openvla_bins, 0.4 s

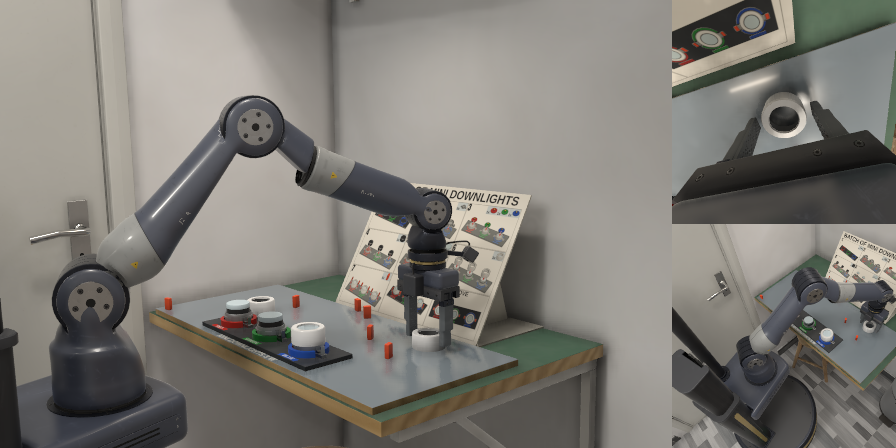R 164 195 1394, 2 99 16, 60 11 -79, 75. Base. Camera 453, -3 -99 -16

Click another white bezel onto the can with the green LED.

128 128 128 128 128 128 68 128 128 128
